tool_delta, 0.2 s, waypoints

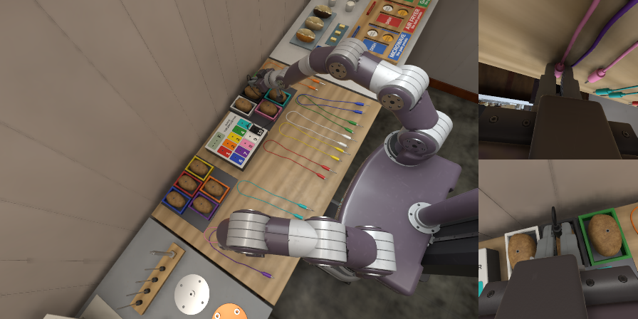R -46 907 752, -60 63 50, 62 -3 78, 12. L 9 998 63, 64 77 -5, 7 0 100, 12. Base. Camera 1017, -11 92 38, 99 12 0

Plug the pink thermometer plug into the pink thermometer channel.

R500499497500499500488 L501499503500501500488 B501500500
